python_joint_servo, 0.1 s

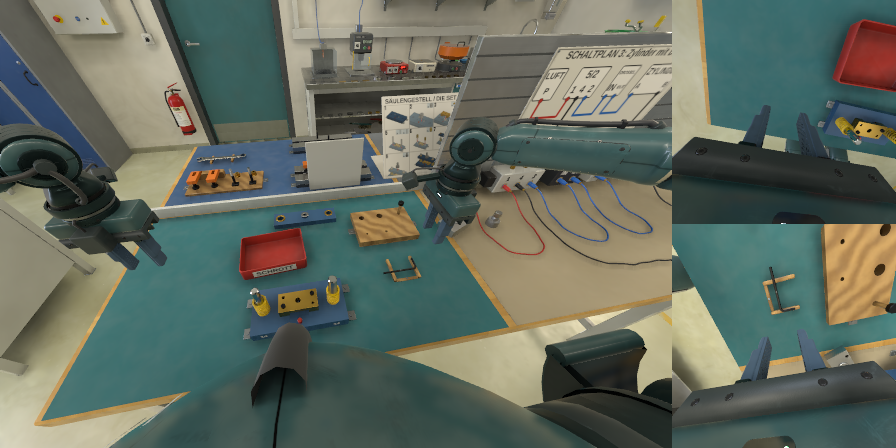R joints 107 64 -111 113 95 -81 -42, 413 -291 151, 0 0 -100, 100 0 0, 38. L joints 115 63 -115 114 -81 83 48, 410 289 182, 1 0 -100, 0 -100 0, 38. Torso joints 432. Base. Head -10 45. Camera 109 -14 520, 70 -12 -71, -17 -99 0
right.servo_j([1.863, 1.112, -1.942, 1.978, 1.650, -1.419, -0.737])
right.gripper.move(0.038)
left.servo_j([2.006, 1.106, -2.011, 1.994, -1.419, 1.445, 0.841])
left.gripper.move(0.038)
torso.move(0.432)
base.move(0.000, 0.000, 0.000)
head.move(-0.173, 0.786)

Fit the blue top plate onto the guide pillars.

right.servo_j([1.864, 1.111, -1.942, 1.980, 1.650, -1.420, -0.734])
left.servo_j([2.006, 1.108, -2.011, 1.995, -1.420, 1.445, 0.841])
base.move(-0.001, 0.000, 0.046)
